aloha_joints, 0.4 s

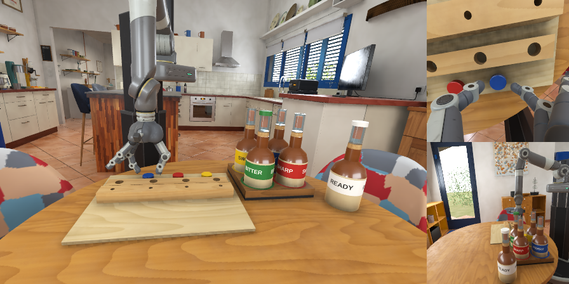R joints 46 58 0 119 8 3 90, 341 -294 51, 0 0 -100, -82 -57 0, 54, tips 0 -40 176, 30 124 157, 0 38 178, -30 122 160. Torso joints 886. Camera 936 -707 348, -58 77 -26, 79 61 5
[0.806, 1.011, -0.005, 2.083, 0.137, 0.057, 1.562, 0.36, 0.000, -0.040, 0.176, 0.030, 0.124, 0.157, 0.000, 0.038, 0.178, -0.030, 0.122, 0.160, 0.886]

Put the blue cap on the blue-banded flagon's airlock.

[0.810, 1.057, -0.001, 2.059, 0.147, 0.029, 1.564, 0.27, 0.000, -0.033, 0.176, 0.030, 0.125, 0.157, 0.000, 0.030, 0.178, -0.030, 0.124, 0.157, 0.887]
